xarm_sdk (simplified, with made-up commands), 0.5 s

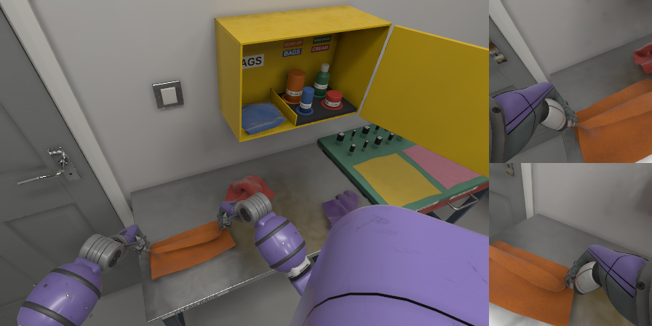R 626 -115 52, -8 28 -96, 100 0 -8, 0, tips 13 48 122, 21 56 126, 4 57 125, -12 49 119. L 640 132 58, -7 -28 -96, -100 0 7, 0, tips 12 -45 124, 21 -49 125, 5 -50 125, -13 -47 122. Base. Camera 169 12 824, 65 -28 -70, -38 -93 2
right.set_servo_cartesian([625.7, -114.7, 51.8, -175.2, -16.2, 88.9])
right.set_gripper_position(0)
right.move_thumb(12.8, 48.4, 122.4)
right.move_index(21.1, 55.6, 125.5)
right.move_middle(4.1, 56.6, 124.8)
right.move_ring(-11.9, 49.2, 119.0)
left.set_servo_cartesian([640.1, 131.6, 58.2, 175.6, -16.1, -88.7])
left.set_gripper_position(0)
left.move_thumb(12.5, -45.2, 123.9)
left.move_index(21.3, -48.6, 125.1)
left.move_middle(4.7, -49.9, 124.7)
left.move_ring(-12.6, -46.7, 122.0)
base.move(0.0, 0.0, 0.0)

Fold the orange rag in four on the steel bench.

right.set_servo_cartesian([643.2, -114.7, 28.9, -172.7, -15.9, 88.3])
right.set_gripper_position(3)
right.move_thumb(20.6, 81.6, 101.6)
right.move_index(19.0, 31.7, 113.4)
right.move_middle(4.8, 45.3, 118.8)
right.move_ring(-11.9, 49.1, 118.9)
left.set_servo_cartesian([661.2, 131.5, 29.0, 172.7, -16.0, -88.0])
left.move_thumb(21.1, -83.1, 101.4)
left.move_index(18.3, -24.2, 112.5)
left.move_middle(4.9, -38.9, 118.8)
